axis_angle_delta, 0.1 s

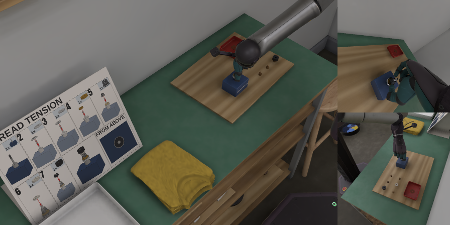R 547 16 79, 0 0 -100, 57 -82 0, 15, tips 17 25 108, 17 66 108, 7 44 66, -10 42 58, -22 41 52. Base. Camera -57 991 1186, 45 -46 -76, -72 -69 0

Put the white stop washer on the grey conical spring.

gripper: 1.5; thumb: 0.0 -0.1 -0.1; index: 0.0 0.2 0.0; middle: 0.0 -0.1 0.6; ring: 0.0 -0.1 0.6; little: 0.1 -0.1 0.4
base: 0.0 0.0 0.0
